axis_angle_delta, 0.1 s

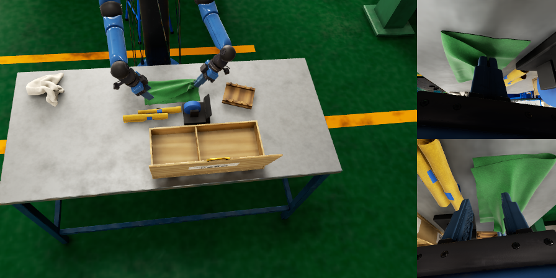R 532 -89 938, -6 47 -88, -99 -13 0, 45. L 484 151 908, 11 -62 -78, 99 0 14, 2. Base. Camera 1534 -88 2312, -46 15 -88, 18 98 8

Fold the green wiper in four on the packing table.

right position: -1.0 2.6 -0.1; rotation: 0.68 0.09 -0.73 2.1; gripper: 4.2
left position: 0.0 0.0 0.0; gripper: 0.0
base: 0.0 0.0 0.0
